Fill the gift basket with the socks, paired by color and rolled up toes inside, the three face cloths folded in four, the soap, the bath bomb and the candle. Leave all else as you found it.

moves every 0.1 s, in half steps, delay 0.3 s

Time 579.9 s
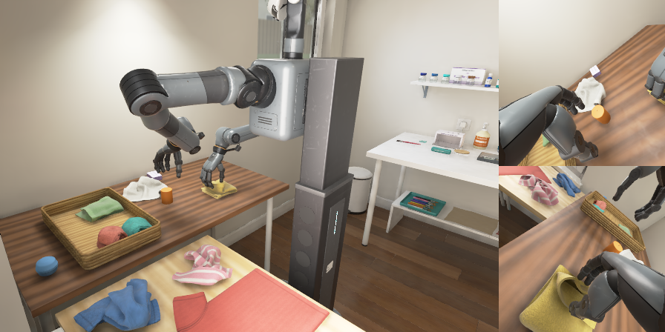C521 R463648579509599508427512433046t517516623i526578625m506578624r485579621e557578623 L424620537500600500574500433069t517496623i527411624m506410624r484410621e436530441

R504484506485500516500m500504500
R503490503
R501498503497500503500
hold
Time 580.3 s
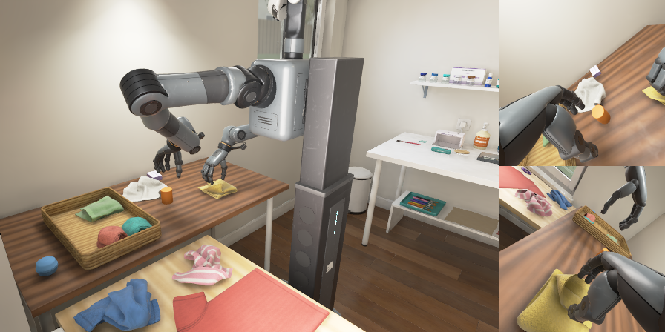C521 R464644580497600497426496433055t517511623i527583625m506583624r484583621e565577625 L424620537500600500574500433069t517496623i527411624m506410624r484410621e436530441

hold
hold
hold
R511474515501510498500t500501500m500499500
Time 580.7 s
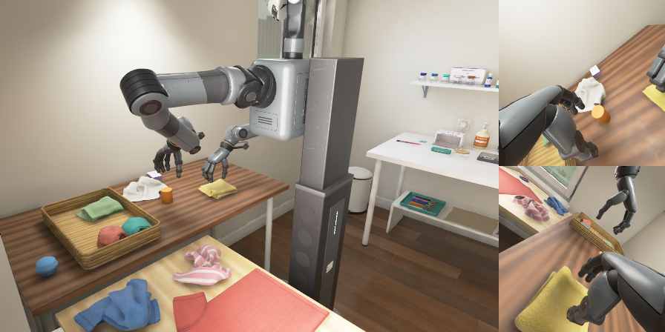C521 R464644580494600494427492433059t517509623i527584625m506585624r484585621e566577625 L424620537500600500574500433069t517496623i527411624m506410624r484410621e436530441

R523448535503520499500t500502500i500498500m500498500r500499500
R530440544503524497500t500506500m500499500
R529444541501526496500t500502500m500498500r500498500
R519458540492526493500m500499500
